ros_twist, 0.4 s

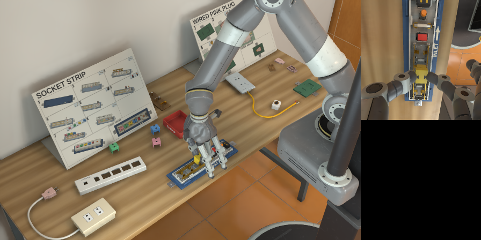R 384 287 66, -3 0 -100, -100 -9 3, 17, tips 0 -20 175, 30 94 176, 0 20 177, -30 95 176. Base. Camera -527 1008 1318, 60 -42 -68, -58 -82 0

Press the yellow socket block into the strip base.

twist: {linear: {x: 0.001, y: 0.000, z: -0.011}, angular: {x: 0.02, y: 0.04, z: 0.00}}
gripper: {position: 0.002}
thumb: {thumb_x: 0.000, thumb_y: 0.000, thumb_z: 0.000}
index: {index_x: 0.000, index_y: 0.000, index_z: 0.000}
middle: {middle_x: 0.000, middle_y: 0.000, middle_z: 0.000}
ring: {ring_x: 0.000, ring_y: 0.000, ring_z: 0.000}
cmd_vel: {linear: {x: 0.000, y: 0.000}, angular: {z: 0.000}}
